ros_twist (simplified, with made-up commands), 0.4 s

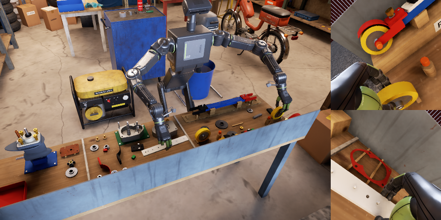R 595 -414 70, 0 0 -100, 100 4 0, 37, tips 15 20 124, 24 71 125, 7 72 125, -10 43 56, -22 42 51. L 591 442 87, 0 0 -100, -100 1 0, 24, tips 15 -27 125, 24 -66 126, 6 -66 126, -10 -40 66, -22 -39 59. Base. Camera 1438 -772 1089, -71 30 -64, 37 93 1

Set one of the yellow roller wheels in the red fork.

right_twist: {linear: {x: 0.000, y: 0.000, z: 0.000}, angular: {x: 0.00, y: 0.00, z: 0.00}}
right_gripper: {position: 0.022}
right_thumb: {thumb_x: 0.000, thumb_y: 0.000, thumb_z: 0.000}
right_index: {index_x: 0.000, index_y: 0.000, index_z: 0.000}
right_middle: {middle_x: 0.000, middle_y: 0.000, middle_z: 0.000}
right_ring: {ring_x: 0.000, ring_y: 0.000, ring_z: 0.000}
right_little: {little_x: 0.000, little_y: 0.000, little_z: 0.000}
left_twist: {linear: {x: 0.000, y: 0.000, z: 0.000}, angular: {x: 0.00, y: 0.00, z: 0.00}}
left_gripper: {position: 0.006}
left_thumb: {thumb_x: 0.004, thumb_y: -0.022, thumb_z: -0.007}
left_index: {index_x: -0.003, index_y: 0.010, index_z: -0.003}
left_middle: {middle_x: 0.000, middle_y: 0.010, middle_z: -0.005}
left_ring: {ring_x: 0.000, ring_y: 0.000, ring_z: 0.000}
left_little: {little_x: 0.000, little_y: 0.000, little_z: -0.003}
cmd_vel: {linear: {x: 0.000, y: 0.000}, angular: {z: 0.000}}
